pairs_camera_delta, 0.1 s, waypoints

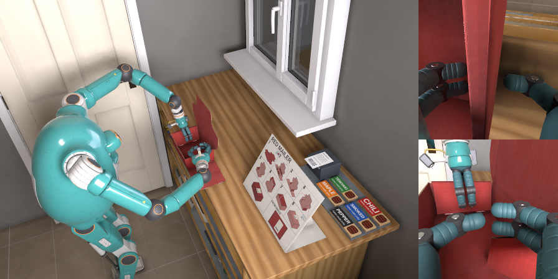R -54 31 2010, -12 -59 80, 97 -24 -3, 6, tips 0 -12 129, 12 11 131, -12 11 130. L -123 -4 2175, 25 83 50, -36 -41 84, 37, tips 0 25 129, 12 -29 130, -12 -29 130. Base. Camera 1389, -8 -77 -64

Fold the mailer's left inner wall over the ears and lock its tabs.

R: position x=+0 y=+4 z=+3 rotation rx=+0.1 ry=+0.1 rz=-0.4 grip=+1 thumb thumb_x=+0 thumb_y=+0 thumb_z=+0 index index_x=+0 index_y=+0 index_z=-1 middle middle_x=+0 middle_y=-1 middle_z=+0 | L: position x=+0 y=-1 z=+2 rotation rx=-7.1 ry=+4.8 rz=-6.7 grip=-6 thumb thumb_x=+0 thumb_y=-2 thumb_z=-1 index index_x=+0 index_y=+4 index_z=-1 middle middle_x=+0 middle_y=+4 middle_z=-1 | base forward=-1 left=+0 turn_left=+0.0
